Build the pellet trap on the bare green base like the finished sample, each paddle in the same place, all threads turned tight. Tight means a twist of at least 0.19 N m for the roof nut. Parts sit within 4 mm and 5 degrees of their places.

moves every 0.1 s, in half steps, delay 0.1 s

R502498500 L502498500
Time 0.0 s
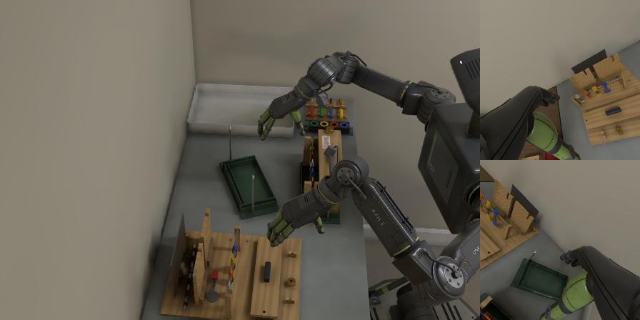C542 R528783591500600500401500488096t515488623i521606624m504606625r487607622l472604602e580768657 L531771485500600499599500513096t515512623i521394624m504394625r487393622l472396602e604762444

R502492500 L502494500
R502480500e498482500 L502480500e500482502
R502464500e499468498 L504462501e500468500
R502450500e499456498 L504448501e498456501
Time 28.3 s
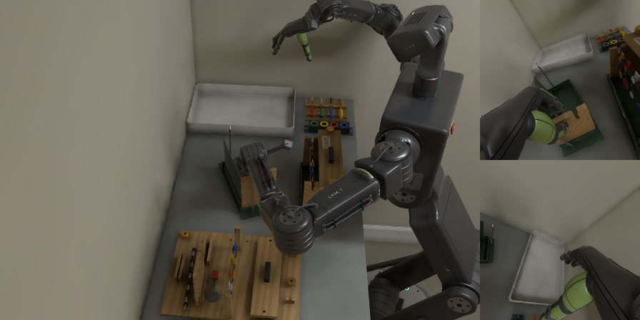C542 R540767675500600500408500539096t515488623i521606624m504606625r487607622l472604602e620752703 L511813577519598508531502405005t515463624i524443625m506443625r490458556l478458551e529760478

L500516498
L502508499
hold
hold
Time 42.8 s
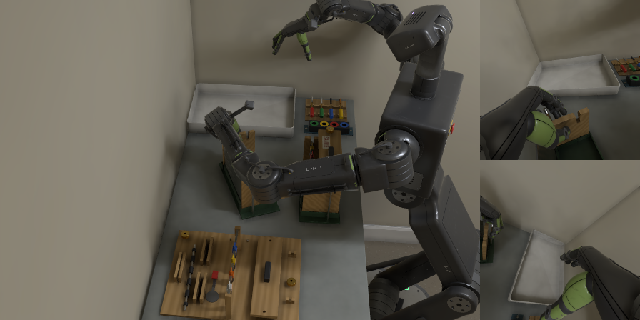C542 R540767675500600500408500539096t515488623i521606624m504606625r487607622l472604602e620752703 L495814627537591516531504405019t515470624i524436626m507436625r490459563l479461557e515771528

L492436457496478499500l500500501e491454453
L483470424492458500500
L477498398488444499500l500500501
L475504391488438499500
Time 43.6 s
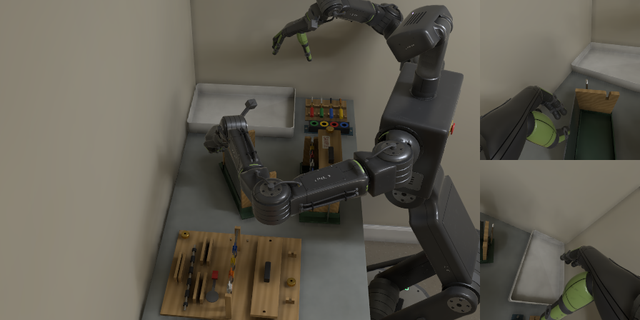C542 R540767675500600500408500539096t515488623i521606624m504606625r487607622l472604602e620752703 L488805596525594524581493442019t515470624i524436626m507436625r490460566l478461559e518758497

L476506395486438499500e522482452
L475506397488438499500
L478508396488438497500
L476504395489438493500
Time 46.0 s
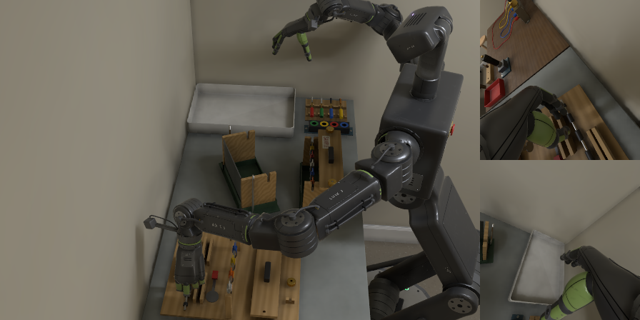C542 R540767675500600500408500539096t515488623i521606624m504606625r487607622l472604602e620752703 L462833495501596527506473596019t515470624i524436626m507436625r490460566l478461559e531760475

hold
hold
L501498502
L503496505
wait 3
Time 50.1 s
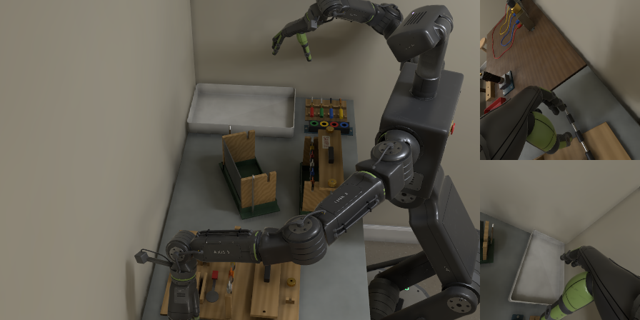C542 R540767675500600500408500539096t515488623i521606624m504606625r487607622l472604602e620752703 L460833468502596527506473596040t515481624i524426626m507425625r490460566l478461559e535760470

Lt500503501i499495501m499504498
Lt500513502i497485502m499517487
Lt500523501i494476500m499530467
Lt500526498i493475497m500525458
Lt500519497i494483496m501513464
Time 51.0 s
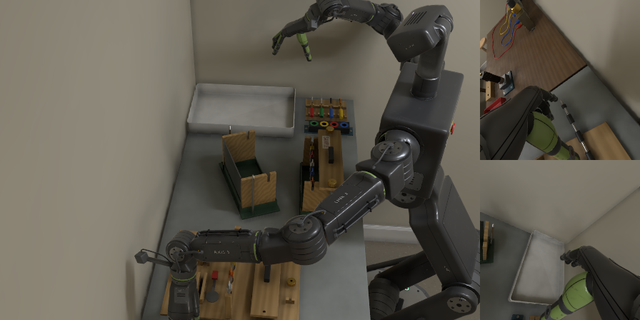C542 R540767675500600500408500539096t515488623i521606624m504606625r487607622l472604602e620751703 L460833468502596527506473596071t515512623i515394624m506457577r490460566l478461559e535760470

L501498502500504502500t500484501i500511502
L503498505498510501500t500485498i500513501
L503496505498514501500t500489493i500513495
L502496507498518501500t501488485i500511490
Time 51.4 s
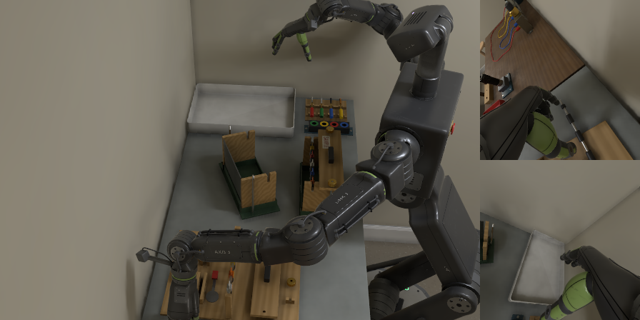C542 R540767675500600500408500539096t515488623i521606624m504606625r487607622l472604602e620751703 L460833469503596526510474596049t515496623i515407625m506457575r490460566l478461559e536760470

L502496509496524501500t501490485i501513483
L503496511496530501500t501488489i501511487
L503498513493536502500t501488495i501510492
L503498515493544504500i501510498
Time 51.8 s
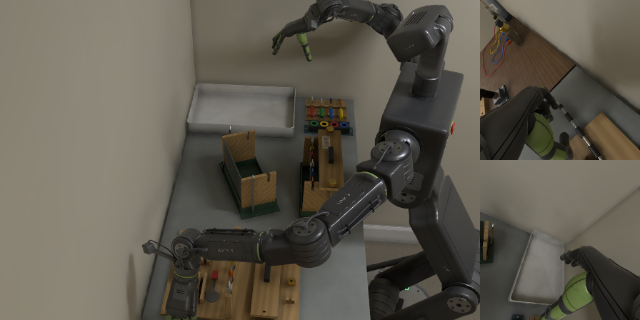C542 R540767675500600500408500539096t515488623i521606624m504606625r487607622l472604602e620751703 L461833470507597522529476593027t516482607i516424609m506457575r490460566l478461559e537759468

L504500519493550504500t501490500i501512500
L504502517493550504500t501494500i501505500
L504504519492552506500i501505500
L504504519492554508500t500501500i500501500
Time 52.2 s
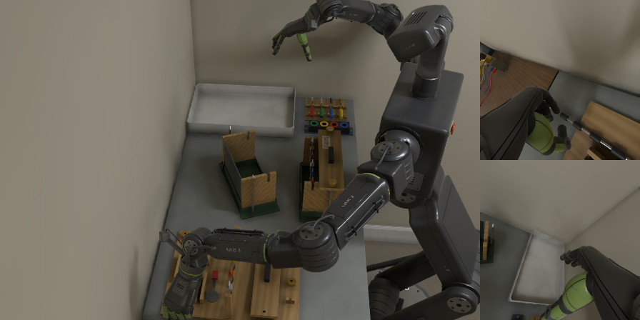C542 R540767675500600500408500539096t515488623i521606624m504606625r487607622l472604602e620751703 L461834474511599513561483577011t517471607i517434608m506457575r490460566l478461559e541759465

L504506519494554509500t499504499i500505499m500500499r500500499
L504508517494552509500t500501500i500502500m500500499r499500500
L504508517496552509500t500498499i500503499r500500499
L504508517498550510500t501493498i501506498m500500498r500500498l501500498
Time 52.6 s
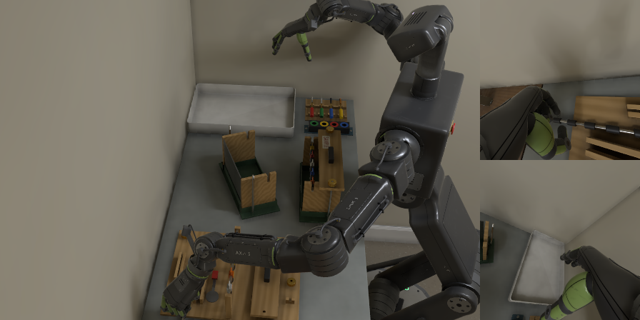C542 R540767675500600500408500539096t515488623i521606624m504606625r487607622l472604602e620751703 L461836478509600504588490547011t517473607i518437608m506457574r490460566l478461559e545759461

L503506515498548508500t500499499i500501499m500500501r501500500l501500500
L503508513498544508500t500499501i500498501r500500501
L503506513498538508500t500501501
L503504511499532506500
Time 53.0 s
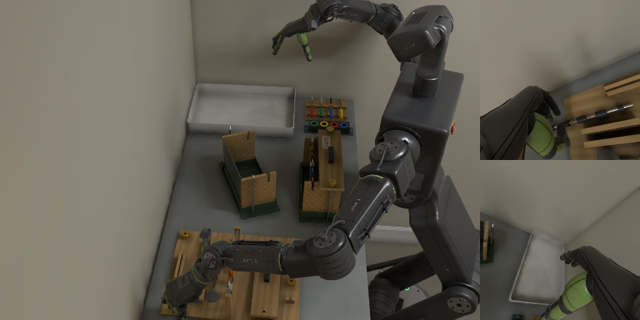C542 R540767675500600500408500539096t515488623i521606624m504606625r487607622l472604602e620752703 L461839480504600500599496515007t517469606i518438607m506457574r490460566l479461559e548758459

L504502509501524504500
L503502505501516504500
L503500503500512502500
L503500503500508502500
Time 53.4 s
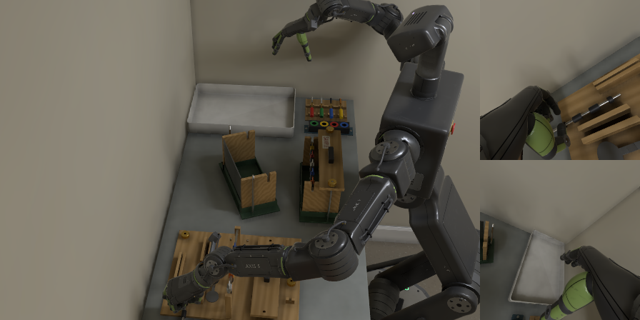C542 R540767675500600500408500539096t515488623i521606624m504606625r487607622l472604602e620752703 L461840482500600500600500498007t518469606i518437608m506457574r490460566l479461559e550758458

L503498503500506502500
L503498503
L502498500500502500500
L502498500
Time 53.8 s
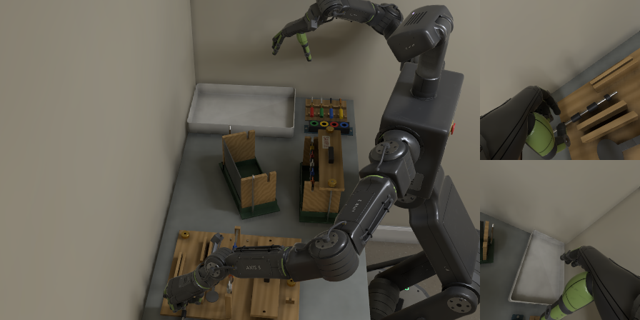C542 R540767675500600500408500539096t515488623i521606624m504606625r487607622l472604602e620752703 L461840482500600499600500494007t518469606i518437608m506457574r490460566l479461559e550758458

hold
hold
hold
L503510503
L501524502
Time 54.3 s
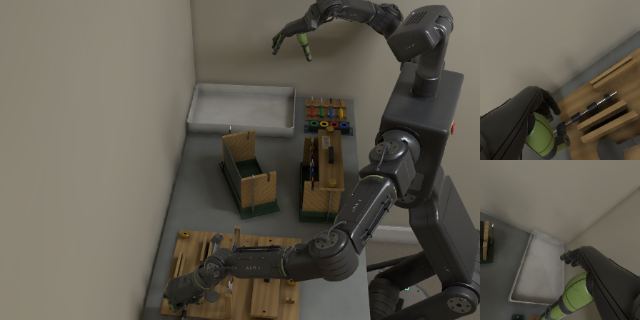C542 R540767675500600500408500539096t515488623i521606624m504606625r487607622l472604602e620752703 L461840482500600499600500494007t518469606i518437608m506457574r490460566l479461559e550758458

L501530502
L501528502
L502522500
L502512500
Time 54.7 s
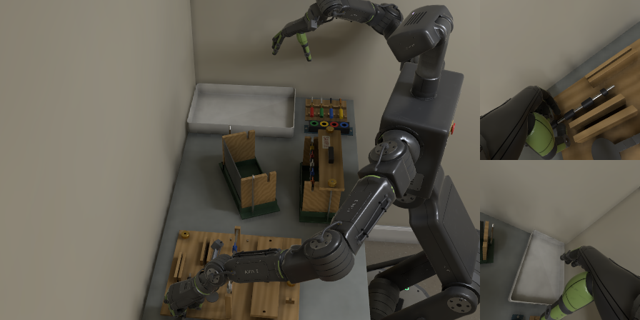C542 R539767675500600500408500539096t515488623i521606624m504606625r487607622l472604602e620752703 L461847483500600499600500494007t518469606i518437608m506457574r490460566l479461559e548760460

L502504500500500500500
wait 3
Li499500500
hold
hold
L504498501
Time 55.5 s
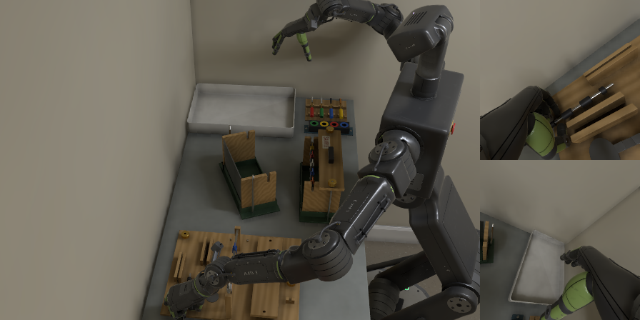C542 R540767675500600500408500539096t515488623i521606624m504606625r487607622l472604602e620752703 L461849483500600499600500494007t518469606i518437608m506457574r490460566l479461559e547761460

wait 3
Lt500495500i501505500
hold
hold
Li500505500
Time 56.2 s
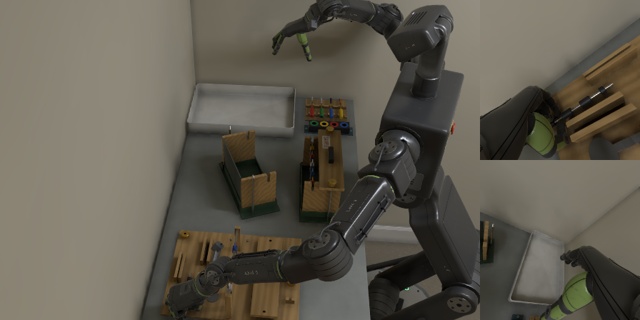C542 R540767675500600500408500539096t515488623i521606624m504606625r487607622l472604602e620752703 L461849483500600499600500494002t518465606i519441608m506457574r490460566l479461559e547761460

Lt500499500
L502498500t500504500i500505500
Lt500504500i501505500
hold
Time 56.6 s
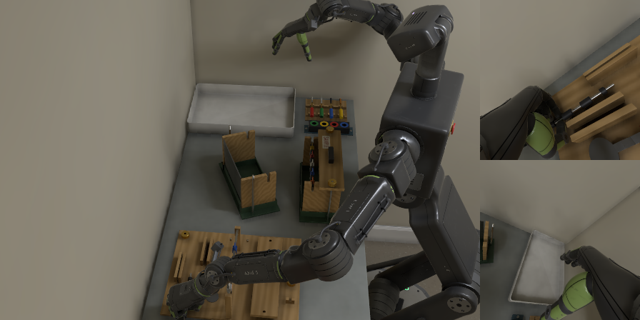C542 R540767675500600500408500539096t515488623i521606624m504606625r487607622l472604602e620752703 L461848483500600499600500494000t518466606i519445608m506457574r490460566l479461559e547761460

Lt500497499i500501499m500500499r500500499
Lt500494498i500501498m500500497r500500497l500500497
L502494500
L502486500i500502499m500500497r500500497
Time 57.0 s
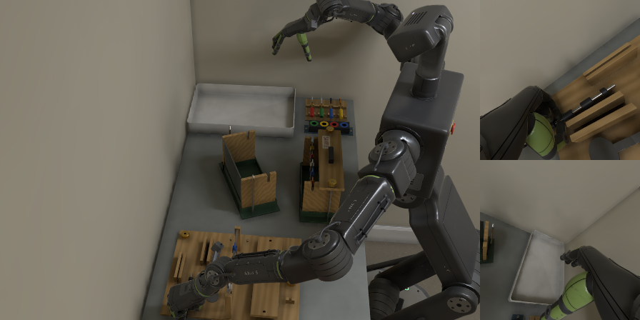C542 R540767675500600500408500539096t515488623i521606624m504606625r487607622l472604602e620752703 L461849483500600499600500494000t518465606i519447607m506457573r490460564l479460558e547761460

L502476500m500500497r500500497l500500498
L502468500i501503499m500500497l501499498
L504454507m500500497r500500497l501499498
L508436516500498500500m500500497l500499498
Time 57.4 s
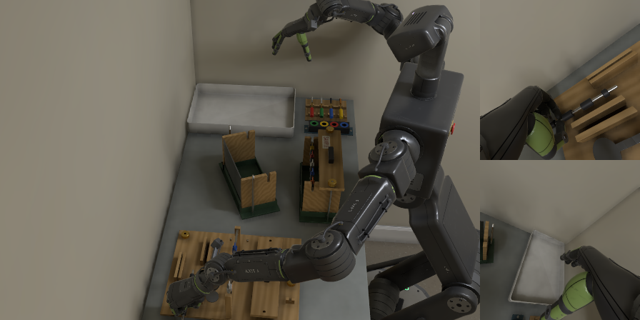C542 R539767675500600500408500539096t515488623i521606624m504606625r487607622l472604602e620752703 L461844483500600499600500494000t517464605i519447607m506457569r490460561l479460555e548760459

L514420528t501497499m500500497r500499498l500500498
L519408542500496500500r500499498l500499498
L524406553500496500500i500503498m500499498
L530410563500496500500
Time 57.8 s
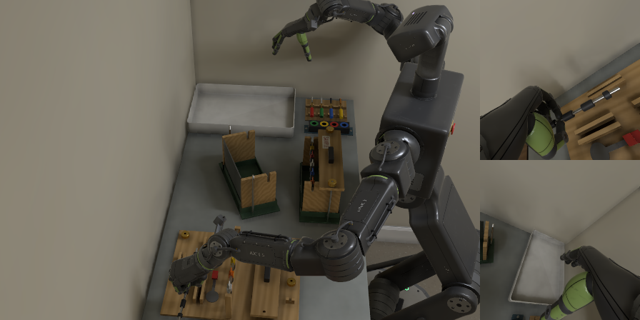C542 R540767675500600500408500539096t515488623i521606624m504606625r487607622l472604602e620751703 L464827490500600499600500496000t518464606i520447607m506457566r490459558l479459553e553756456

L534422574500494500500r499499499
L537438583500492500500
L541456594500492498500
L544470599500492498500
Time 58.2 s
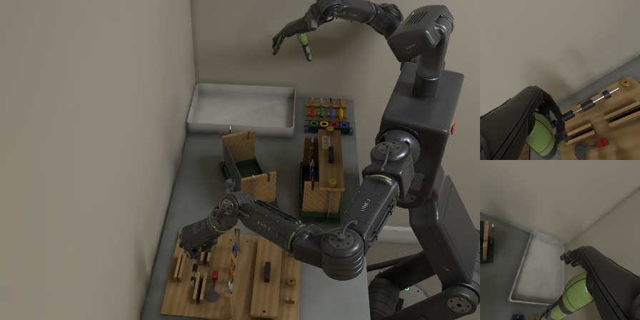C542 R540767675500600500408500539096t515488623i521606624m504606625r487607622l472604602e620752703 L471812506500600499600500501000t518464606i519448607m506456565r490458558l478458552e553754456

L545480602500492500500
L545482602500492500500e446498536
L545482602500492498500e439492547
L543478601500492500500e434494558
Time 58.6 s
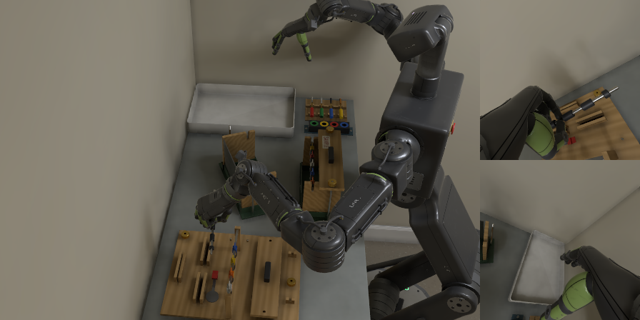C542 R540767675500600500408500539096t515488623i521606624m504606625r487607622l472604602e620751703 L480808528500600500600500507000t518464606i519448607m506456565r490458557l478458552e544755462

L547482602500492500500
L545482602500490498500
L545480602500490498500
L546480600500492500500
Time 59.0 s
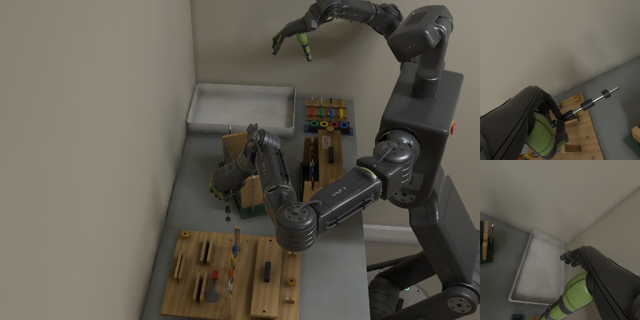C542 R540767675500600500408500539096t515488623i521606624m504606625r487607622l472604602e620752703 L489804550500600500599500514000t518464606i519448607m506456565r490458557l478458552e530755476

L546480600500492500500e444494604
L543482601500492500500e450486611
Re498502501 L543482601500492500500e459472620
L545482602500492500500e471450619
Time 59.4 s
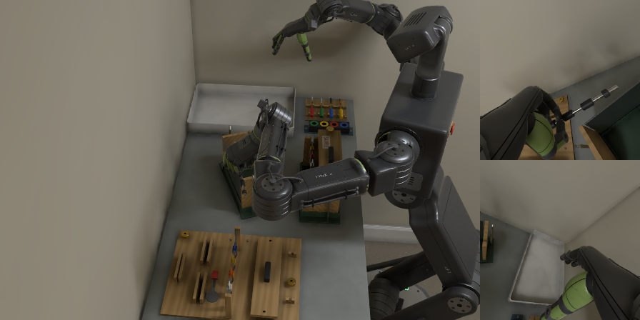C542 R540767675500600500408500539096t515488623i521606624m504606625r487607622l472604602e620752703 L498801572500600500598500520000t518464606i519448607m506456565r490458557l478458552e518754498

L544494599500492500500e484440624
L545516595500492498500e497448623
L540528588500492500500e505458614
L532538572500492500500e508488595
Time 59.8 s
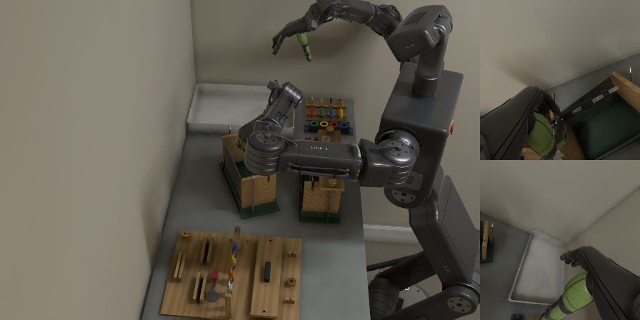C542 R540767675500600500408500539096t515488623i521606624m504606625r487607622l472604602e620753703 L507802594500600499596500527000t518464606i519448607m506456565r490458557l478458552e514743524

L523536551e508514570
L516526529502498499500e505514538
L507510512e502510517
L503500503
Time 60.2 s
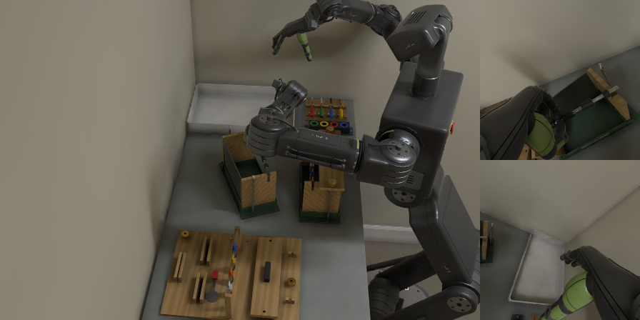C542 R540767676500600500408500539096t515488623i521606624m504606625r487607622l472604602e619752703 L511809604501600499595500530000t518464606i519448607m506456565r490458557l478458552e515742540

hold
hold
hold
hold
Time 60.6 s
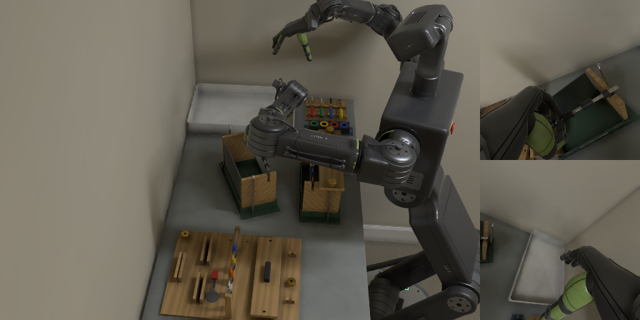C542 R540767675500600500408500539096t515488623i521606624m504606625r487607622l472604602e620752703 L511809604501600500595499530000t518464606i519448607m506456565r490458557l478458552e515743540

L501498496
L499498494
L499498494
L499498494
hold
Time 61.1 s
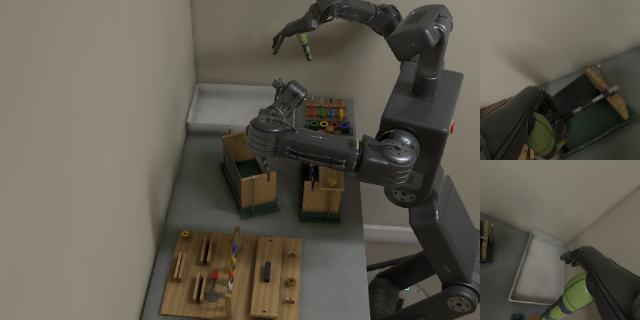C542 R540767675500600500408500539096t515488623i521606624m504606625r487607622l472604602e620752703 L511809604501600500596499530000t518464606i519448607m506456565r490458557l478458552e515743540

hold
L500502498498494500500e504496515
L498508500494490499500e505490520
L496516499494490499500e506496524
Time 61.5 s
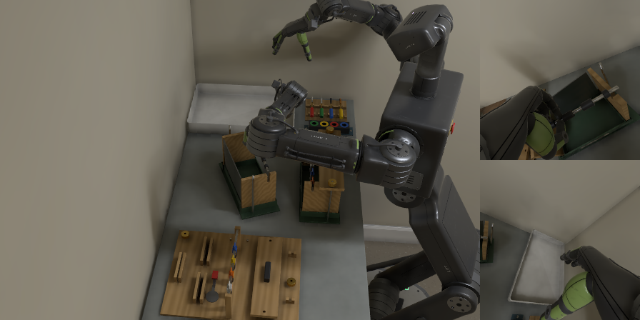C542 R540767675500600500408500539096t515488623i521606624m504606625r487607622l472604602e620752703 L511809604501600499595499531000t518464606i519448607m506456565r490458557l478458552e515743540

L496522499496492499500e504502517
L499524498e502508511
L501520496e501510506
Re504496501 L503518497
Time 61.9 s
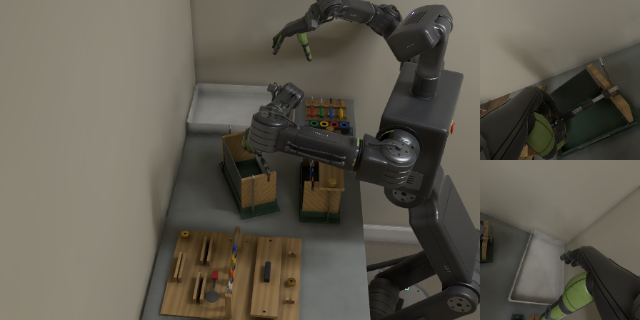C542 R540767676500600500408500539096t515488623i521606624m504606625r487607622l472604602e619752703 L510814604502600496593500537000t518464606i519448607m506456565r490458557l478458552e516743544

L503518497
L500520498
L500526498
L500522498
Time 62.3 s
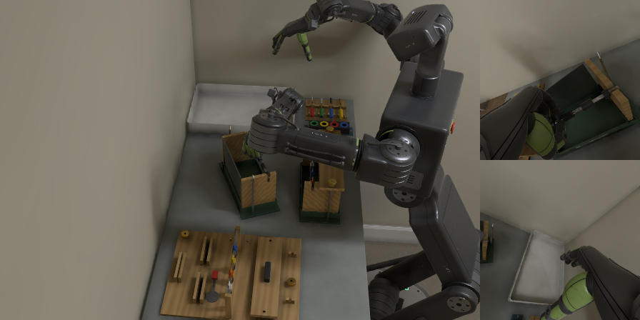C542 R540767675500600500408500539096t515488623i521606624m504606625r487607622l472604602e620752703 L510819604502600496593500536000t518464606i519448607m506456565r490458557l478458552e516745545

L501516496
L501506496
hold
hold
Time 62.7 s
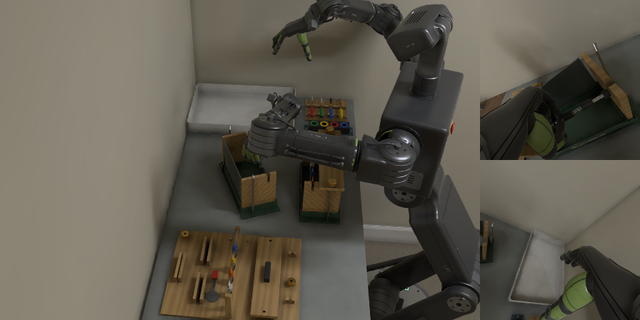C542 R540767675500600500408500539096t515488623i521606624m504606625r487607622l472604602e620752703 L510823604502600496593500536000t518464606i519448607m506456565r490458557l478458552e516748545

Lt500498500i500502500
Lt500501500i500501500
Lt500502500i500498500
Lt500504499i500496499
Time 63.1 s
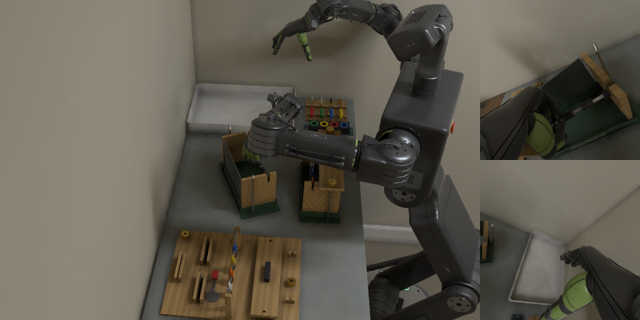C542 R540767675500600500408500539096t515488623i521606624m504606625r487607622l472604602e620752703 L510823604502600496593500536000t517465606i519447607m506456565r490458557l478458552e516748545

Lt500510500i499487500m500500502r500500502l500501502
Li498487500m500499504r500502503l500502504
Lt500504501i499491501m500500506r500501506l500501503
Lm500500506l501501505
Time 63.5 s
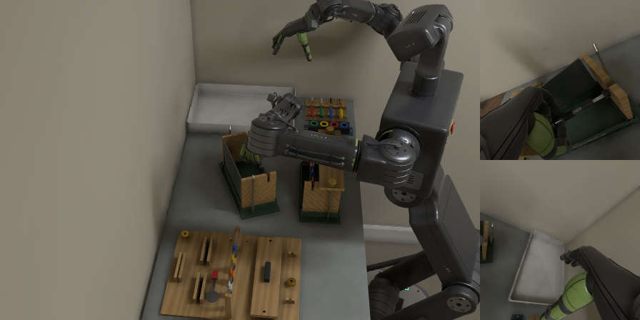C542 R540767675500600500408500539096t515488623i521606624m504606625r487607622l472604602e620752703 L510823604502600496593500536014t517474606i518435607m506455567r490460560l478460555e516748545

L502492499m500501505r500500504l501501504
L502478499t500499500
L500460498m500501502r500500502
L501448496
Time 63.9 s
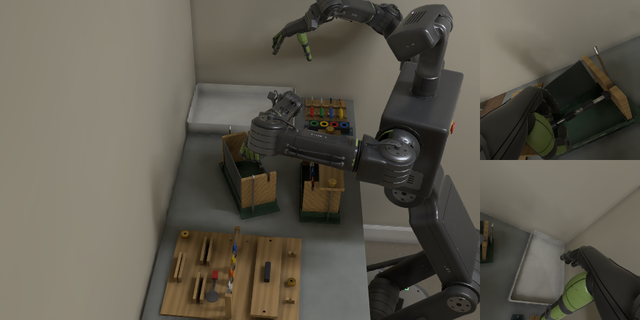C542 R540767675500600500408500539096t515488623i521606624m504606625r487607622l472604602e620752703 L510820604502600496593500536013t517473606i518433608m506456573r490460565l479461559e516747545

L501452496m500500501
L501468496
L501484496
L500492498
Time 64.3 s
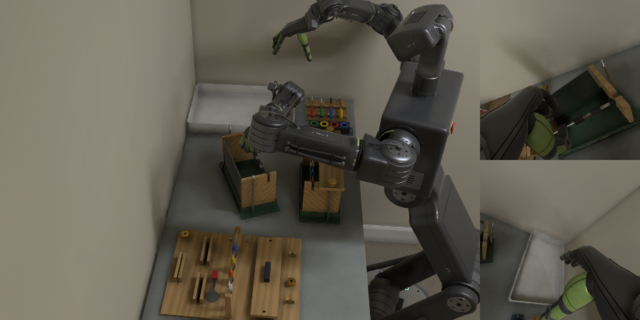C542 R540767675500600500408500539096t515488623i521606624m504606625r487607622l472604602e620752703 L510812604502600496593500537013t517473606i518433608m506457574r490460566l479461559e516742544

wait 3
Lt500501501i499499502
Lt501506509i498491511
Lt500520517i497477517
Lt499531516i498469513
